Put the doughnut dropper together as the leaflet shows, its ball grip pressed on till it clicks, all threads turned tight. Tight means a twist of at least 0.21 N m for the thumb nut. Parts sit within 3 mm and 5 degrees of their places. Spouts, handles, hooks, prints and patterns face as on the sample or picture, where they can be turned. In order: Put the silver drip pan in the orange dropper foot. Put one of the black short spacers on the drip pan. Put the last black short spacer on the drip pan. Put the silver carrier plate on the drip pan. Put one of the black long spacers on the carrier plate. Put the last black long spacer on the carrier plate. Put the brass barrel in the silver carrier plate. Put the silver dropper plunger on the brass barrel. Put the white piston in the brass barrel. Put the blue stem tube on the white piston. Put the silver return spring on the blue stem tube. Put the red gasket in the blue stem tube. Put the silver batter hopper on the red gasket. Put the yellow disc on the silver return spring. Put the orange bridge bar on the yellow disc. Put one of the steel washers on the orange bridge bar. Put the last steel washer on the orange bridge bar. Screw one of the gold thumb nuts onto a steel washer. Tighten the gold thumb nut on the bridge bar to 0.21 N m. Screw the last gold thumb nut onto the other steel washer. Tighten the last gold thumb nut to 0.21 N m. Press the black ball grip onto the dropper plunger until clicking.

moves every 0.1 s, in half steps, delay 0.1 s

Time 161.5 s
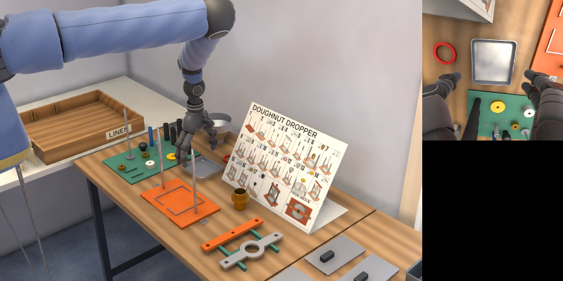C528 R482739672500600500426500433131t500422677i515576678m485576678e497587588

R498538498t500504500i500497500m500497500
R498546500500498500500t500502500i500499500m500499500
R496540500t500505501i500497501m500497501
R496526500t500500499i500498500m500498500
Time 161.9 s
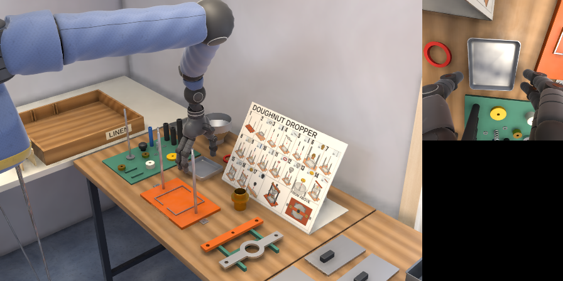C528 R482747672500600499426500432125t500426677i515574679m485574679e496592589

Rt500500501i500499500m500499500
R498502498t500503501i500496500m500496500
Rt500499500i500502499m500502499
Rt500504500i500499500m500499500
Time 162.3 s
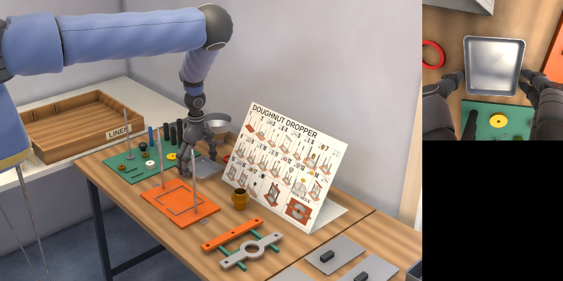C528 R482751672500600499426500432122t500427678i515572679m485572679e496595590

Rt500501499i500498499m500498499
R498496502t500503499
Rt500502499i500496499m500496499
Rt500502500i500495500m500495500
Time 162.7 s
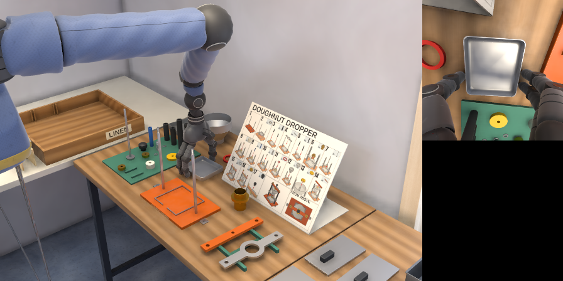C528 R482751672500600499426500432116t500431677i515569678m485569678e496595590

Rt500502500i500495500m500495500
Rt500502500i500494500m500494500
Rt500503500i500495500m500495500
Rt500498500i500494500m500494500
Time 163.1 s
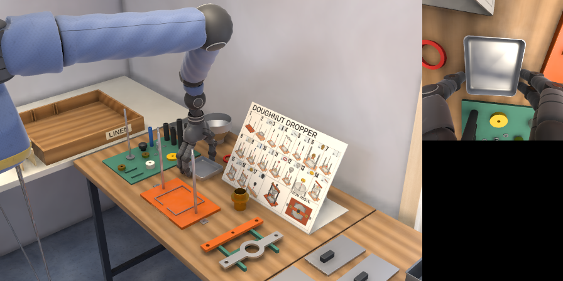C528 R482751672500600500426500432109t500433677i515564678m485564678e496595590

Rt500502500i500498500m500498500
Rt500507501i500496501m500496501
Rt500513501i500494501m500494501
Rt500511501
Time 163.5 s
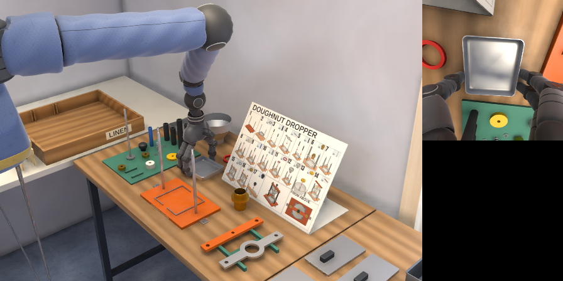C528 R482751672500600500426500432107t500432677i515562678m485562678e496595590

Rt500512500i500490500m500491500
Rt500511500m500490500
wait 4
R498494500
R498486500
R496476498
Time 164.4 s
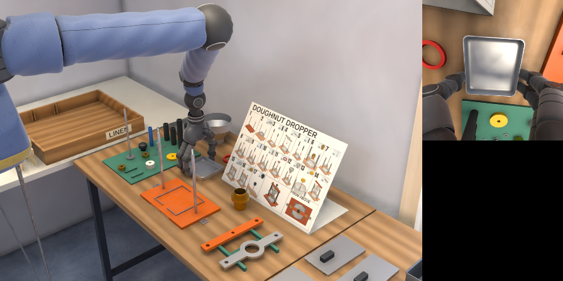C528 R482750672500600500426500432105t500434677i515562678m485561678e496595590

R494460492
R489448481e511466483
R482450457e520462465
R474460431e527474445
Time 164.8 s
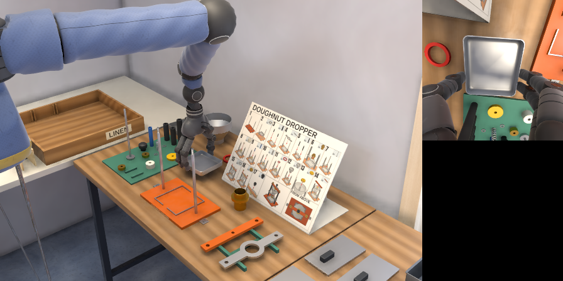C528 R481742669501600500426500432105t500434677i515561678m485561678e497590587

R477478407e540510414
R487484399e541514402
R486504389498502502500e535518406
R481500395500504502500e528500418
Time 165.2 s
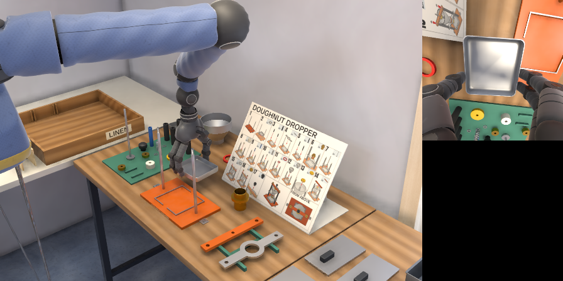C528 R477738649501600500426501432105t500434677i515561678m485561678e505588570

R465504400498506500500
R451506408498508500500e518530429
R450502426498508500500e516544429
R455506438498506500500
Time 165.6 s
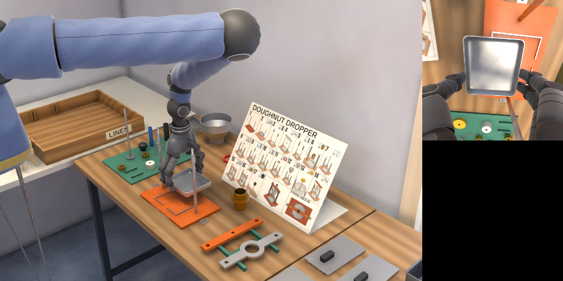C528 R470739629500600501423501436105t500434677i515561678m485561678e510589553

R466502462498504500500
R477500477498504500500
R486498491
hold
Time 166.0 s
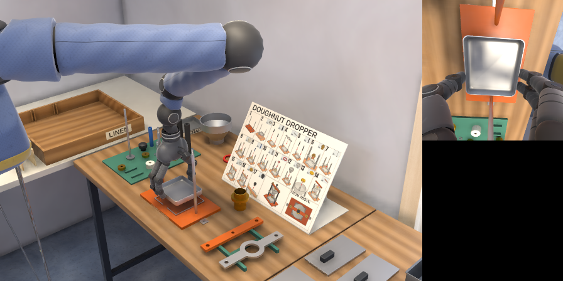C528 R463740621500600500421500439105t500434677i515561678m485561678e511594547

hold
hold
hold
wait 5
R498506500
